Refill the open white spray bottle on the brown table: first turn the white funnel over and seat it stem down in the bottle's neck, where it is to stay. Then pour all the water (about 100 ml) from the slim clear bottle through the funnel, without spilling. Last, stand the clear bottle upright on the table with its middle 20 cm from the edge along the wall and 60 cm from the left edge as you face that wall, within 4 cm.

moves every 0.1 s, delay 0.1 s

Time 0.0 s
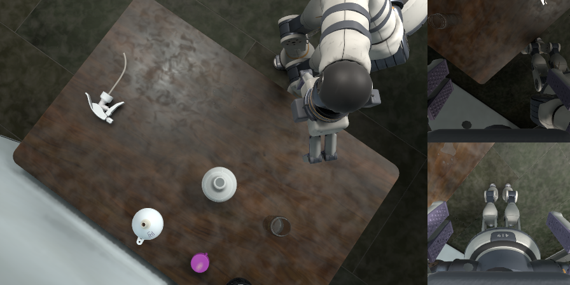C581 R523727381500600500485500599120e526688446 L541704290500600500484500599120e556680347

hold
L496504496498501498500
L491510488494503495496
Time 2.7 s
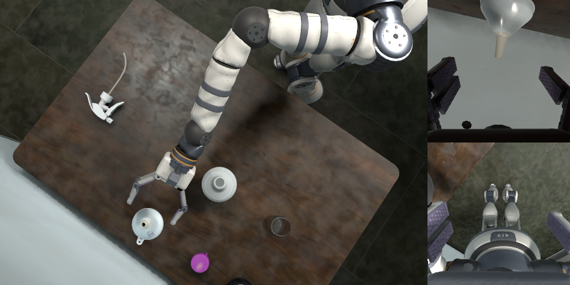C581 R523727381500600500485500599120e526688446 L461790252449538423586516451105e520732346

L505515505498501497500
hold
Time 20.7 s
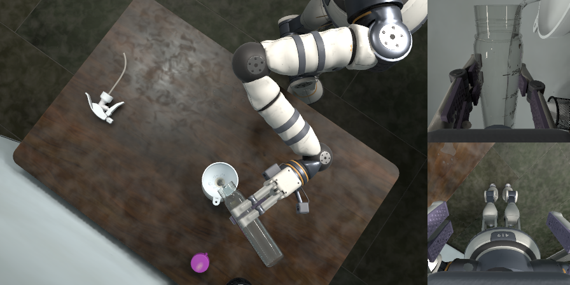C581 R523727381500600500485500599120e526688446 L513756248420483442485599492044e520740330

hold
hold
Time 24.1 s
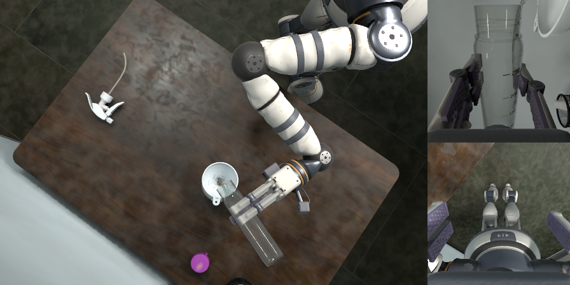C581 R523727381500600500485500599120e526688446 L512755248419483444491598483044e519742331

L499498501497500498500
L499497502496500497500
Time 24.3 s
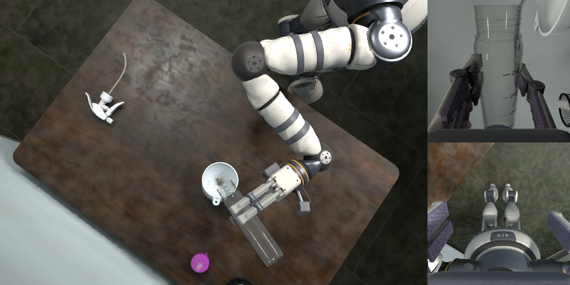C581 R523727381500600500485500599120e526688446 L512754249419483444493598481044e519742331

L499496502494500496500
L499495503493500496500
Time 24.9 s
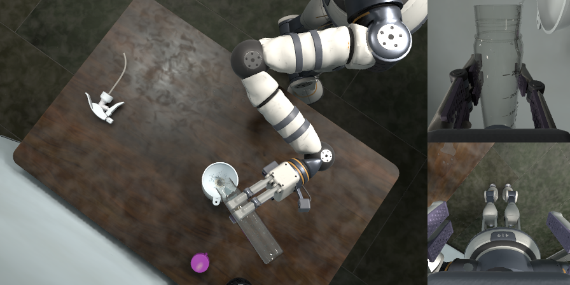C581 R523727381500600500485500599120e526688446 L511751250417483447503594466044e519745333

L497495504492500495500
L497496504493500496500
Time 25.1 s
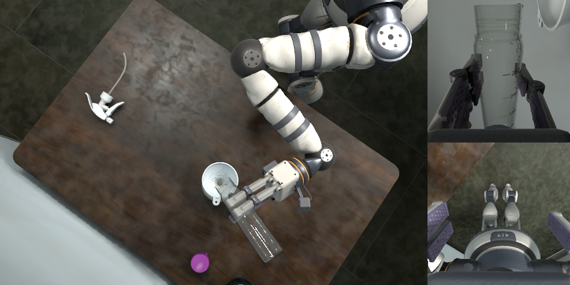C581 R523727381500600500485500599120e526688446 L511750251416483448506592460044e519746334

L498497503494500496500
hold
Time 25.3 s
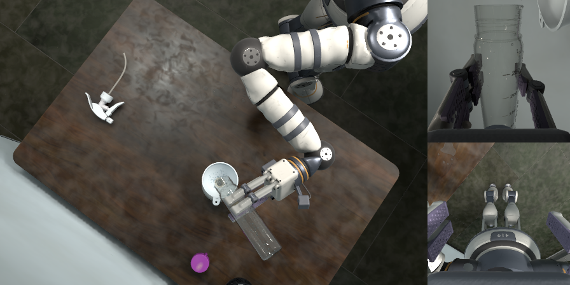C581 R523727381500600500485500599120e526688446 L510750252416483448508590457044e519746334

L500499500498500499500
L500499500
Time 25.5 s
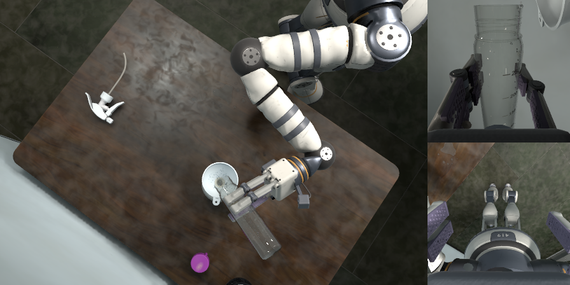C581 R523727381500600500485500599120e526688446 L510749252416483449509589455044e519747335

hold
hold
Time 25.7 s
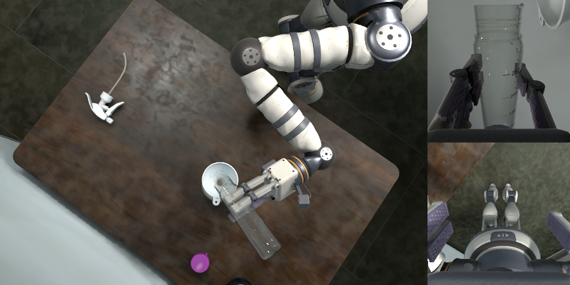C581 R523727381500600500485500599120e526688446 L510749252416483449509589455044e519747335

hold
hold
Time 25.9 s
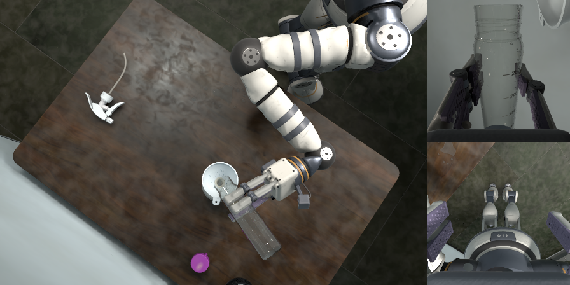C581 R523727381500600500485500599120e526688446 L510749252416483449509589455044e519747335

hold
hold
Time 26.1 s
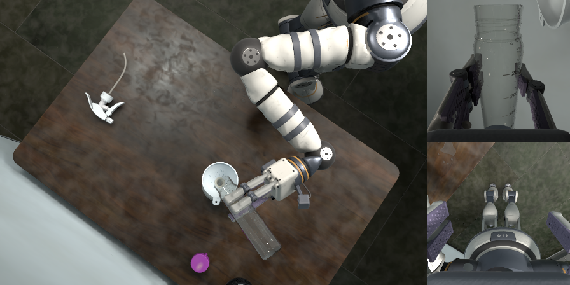C581 R523727381500600500485500599120e526688446 L510749252416483449509589455044e519747335

hold
hold
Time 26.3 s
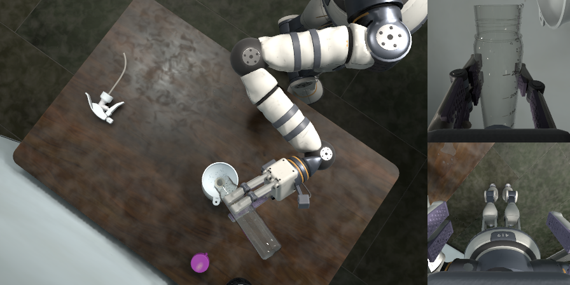C581 R523727381500600500485500599120e526688446 L510749252416483449509589455044e519747335

hold
hold
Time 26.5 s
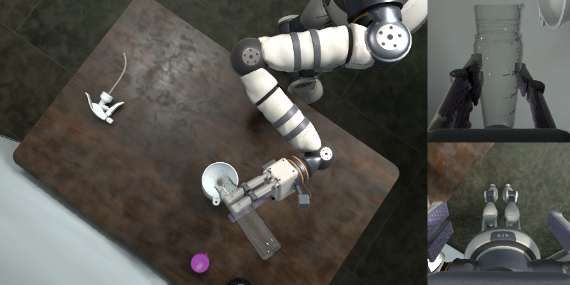C581 R523727381500600500485500599120e526688446 L510749252416483449509589455044e519747335

hold
hold
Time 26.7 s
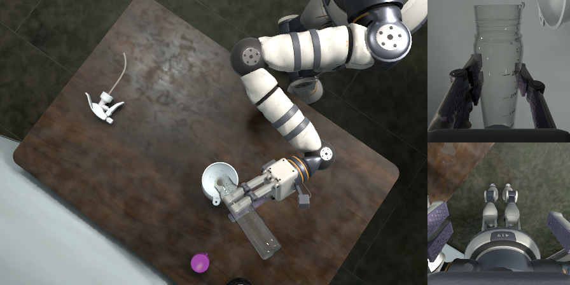C581 R523727381500600500485500599120e526688446 L510749252416483449509589455044e519747335

hold
hold
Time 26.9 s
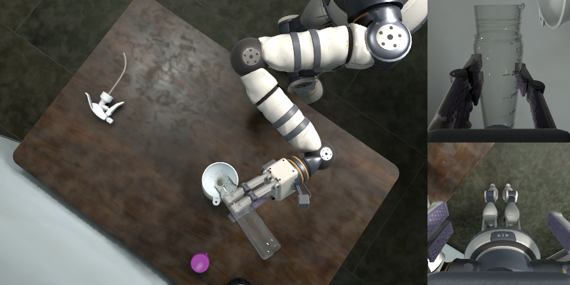C581 R523727381500600500485500599120e526688446 L510749252416483449509589455044e519747335

hold
hold
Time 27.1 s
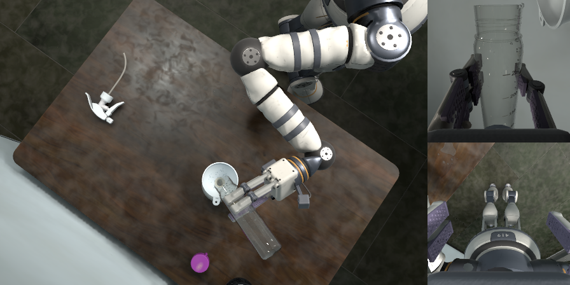C581 R523727381500600500485500599120e526688446 L510749252416483449509589455044e519747335

hold
hold
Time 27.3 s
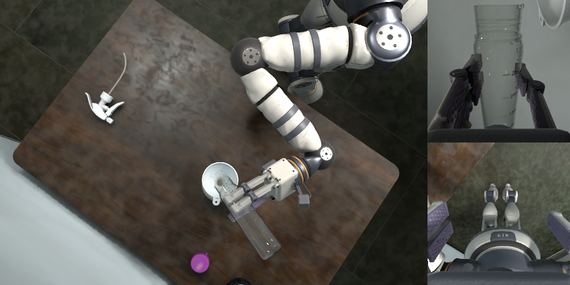C581 R523727381500600500485500599120e526688446 L510749252416483449509589455044e519747335

hold
hold
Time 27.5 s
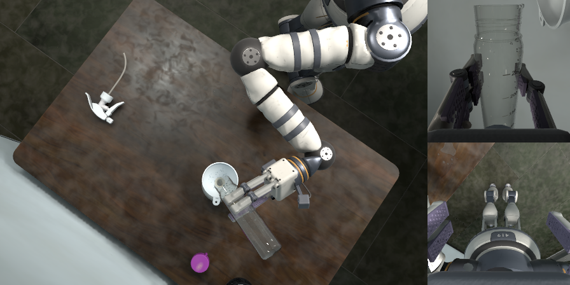C581 R523727381500600500485500599120e526688446 L510749252416483449509589455044e519747335

hold
hold
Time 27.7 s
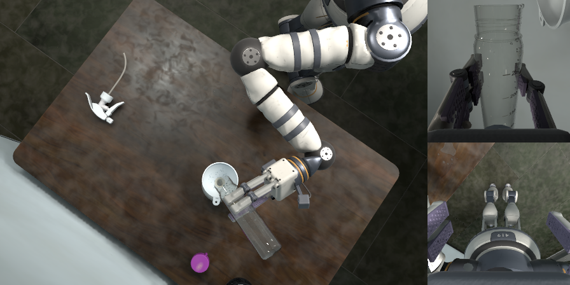C581 R523727381500600500485500599120e526688446 L510749252416483449509589455044e519747335

hold
hold
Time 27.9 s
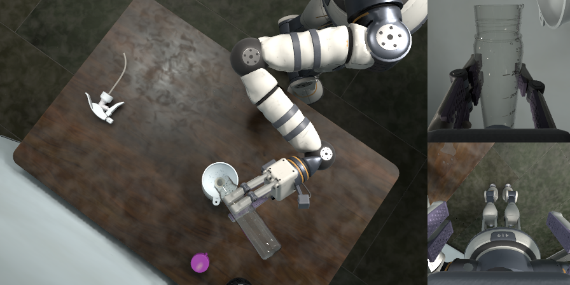C581 R523727381500600500485500599120e526688446 L510749252416483449509589455044e519747335

hold
hold
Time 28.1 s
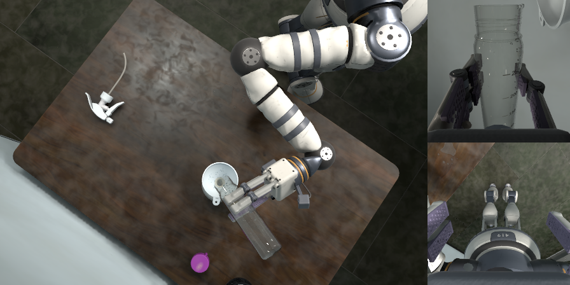C581 R523727381500600500485500599120e526688446 L510749252416483449509589455044e519747335

L501503498505500503500
L503507495511500507500
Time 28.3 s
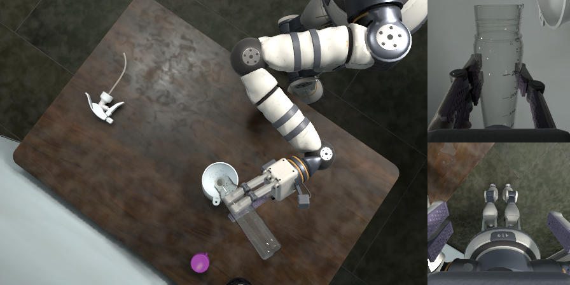C581 R523727381500600500485500599120e526688446 L510749252416483449509589455044e519747335

L505512492519500512500
L506516491526500517500
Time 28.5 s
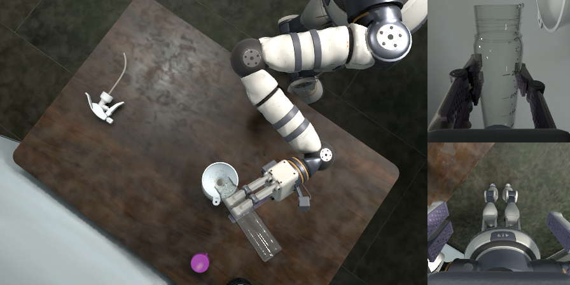C581 R523727381500600500485500599120e526688446 L511751251417482447503593464044e519746334

L506518492530500519500
L505516492531500520500
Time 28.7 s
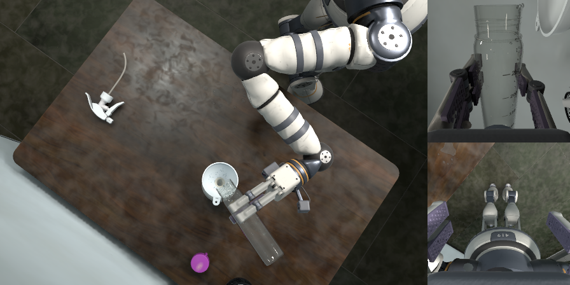C581 R523727381500600500485500599120e526688446 L512755249419482444491598482044e519743332

L506509491531500519500
L506499488531500519500
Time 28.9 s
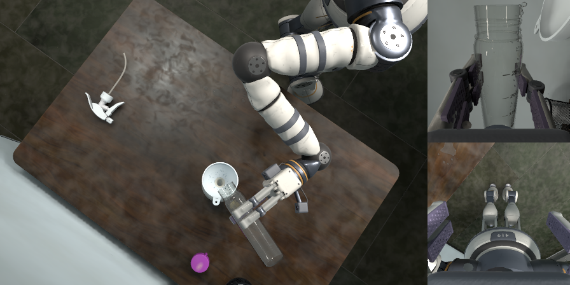C581 R523727381500600500485500599120e526688446 L513758247422483440477597503044e520738329

L500482486532501518500
L490466486532502517500
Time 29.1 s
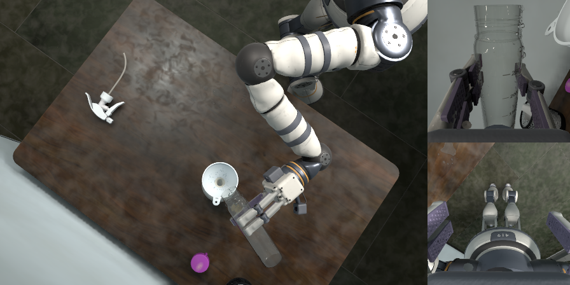C581 R523727381500600500485500599120e526688446 L514755244424487436461587529044e522727325

L476458492532503516500
L463458499533505515500
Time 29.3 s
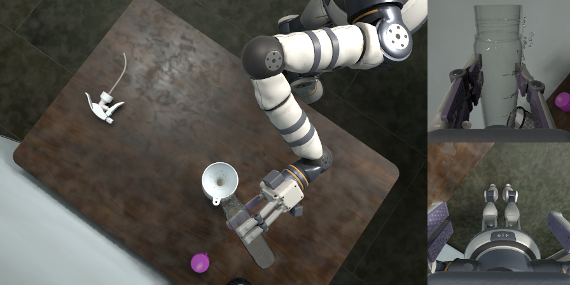C581 R523727381500600500485500599120e526688446 L510747241424493436452573549044e526714328

L453463508531507513500
L448470515528508511500
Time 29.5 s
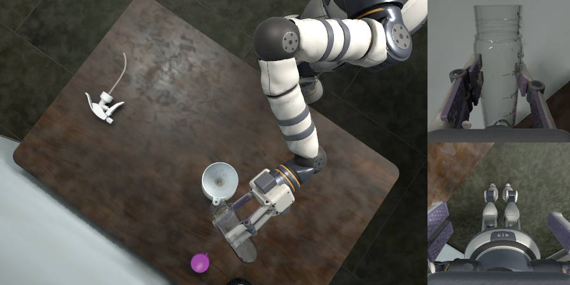C581 R523727381500600500485500599120e526688446 L503741242422497438449560562044e528708330

L444479523525508511500
L443487528523509510500
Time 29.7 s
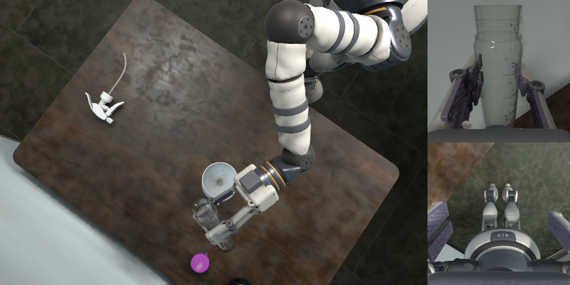C581 R523727381500600500485500599120e526688446 L493736245419502442448543574044e533700334

L444496533520510510500
L446504536518510509500
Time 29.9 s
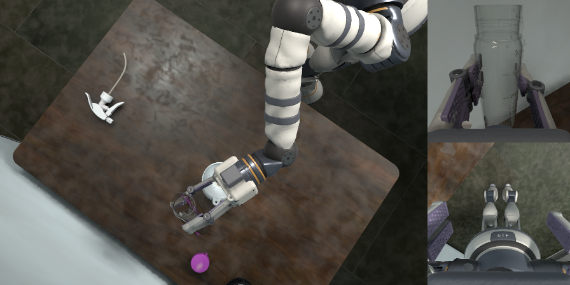C581 R523727381500600500485500599120e526688446 L479734252414505449451523584044e537695338

L449514539515510508500e493508508
L453521540513510507500
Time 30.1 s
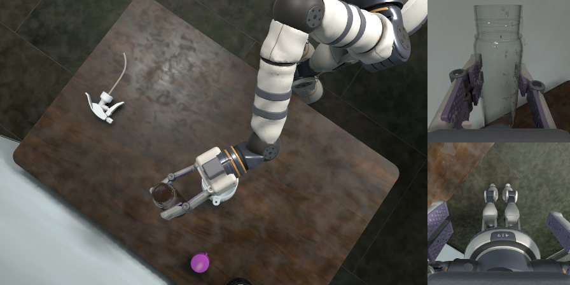C581 R523727381500600500485500599120e526688446 L471735258412505454455513588044e536695339

L458530540509511505500
L463537539505511503500
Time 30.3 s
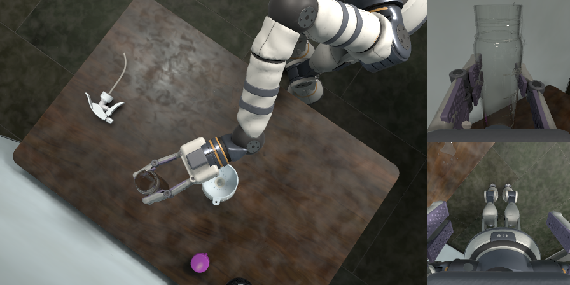C581 R523727381500600500485500599120e526688446 L462740266408505460460503592044e534698341

L469545536502510501500
L474551533500509500500e484527493
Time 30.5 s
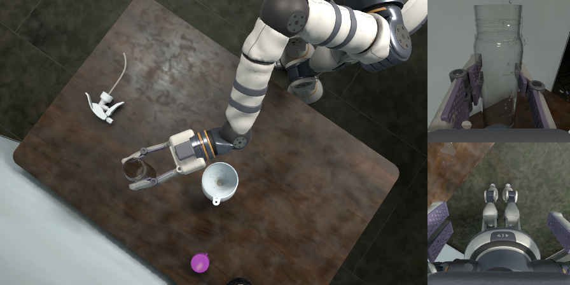C581 R523727381500600500485500599120e526688446 L455747273406504467467500594044e531702341

L481556527500507500500
L488558521500505500500
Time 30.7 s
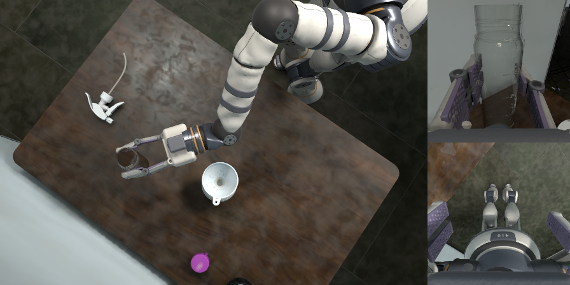C581 R523728381500600500485500599120e526689446 L449760280404504473473499596044e526711339

L493552514
L497544508
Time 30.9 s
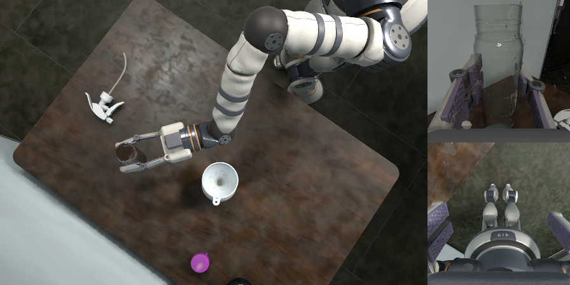C581 R523727381500600500485500599120e526689446 L447769283403503475475499597044e525714338

L499532503
L500524501
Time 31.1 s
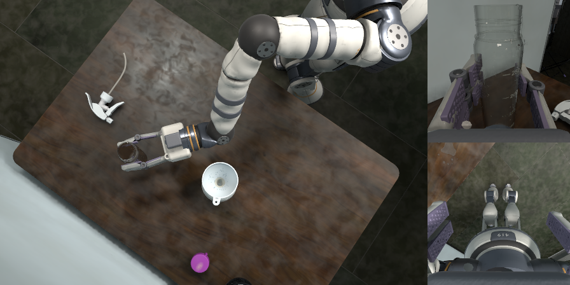C581 R523727381500600500485500599120e526689446 L447778284403503475475499597044e521723336

L500514500
L501508500500500499540
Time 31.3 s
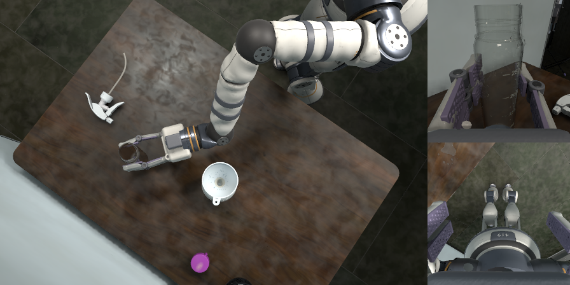C581 R523727381500600500485500599120e526689446 L447781284403504475475499597044e521726336

L500503500
L500502500
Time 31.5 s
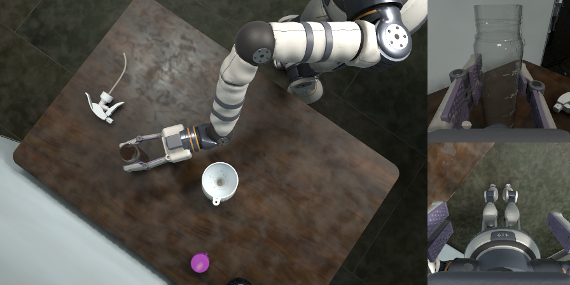C581 R523727381500600500485500599120e526689446 L447782284403504475475500597044e521726336

hold
hold
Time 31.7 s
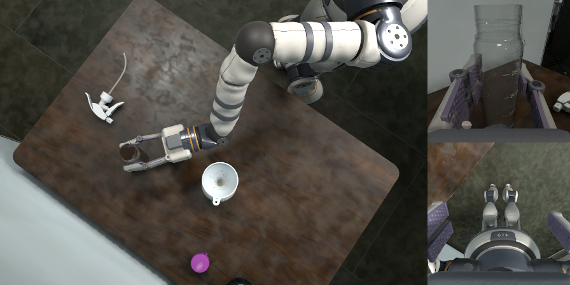C581 R523727381500600500485500599120e526689446 L447782284403504475475500597048e521726336

hold
hold
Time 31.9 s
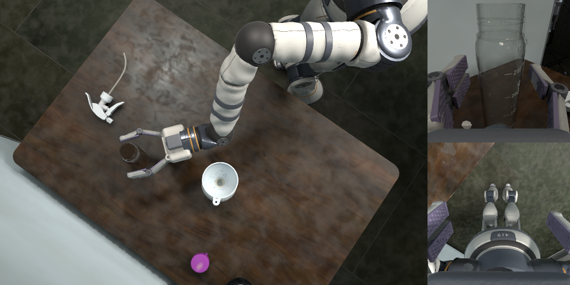C581 R523727381500600500485500599120e526689446 L447782284403504475475500597084e521726336

hold
hold
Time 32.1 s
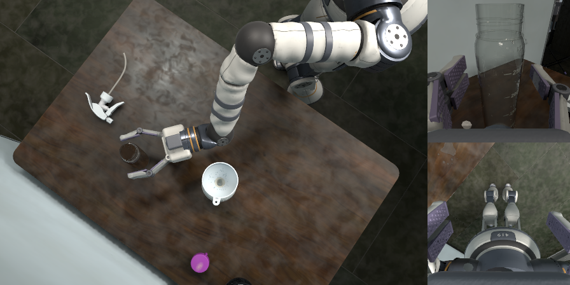C581 R523727381500600500485500599120e526689446 L447782284403504475475500597084e521726336

hold
hold
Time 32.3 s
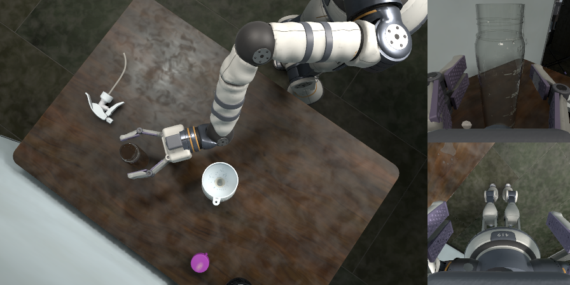C581 R523727381500600500485500599120e526689446 L447782284403504475475500597084e521726336

hold
hold
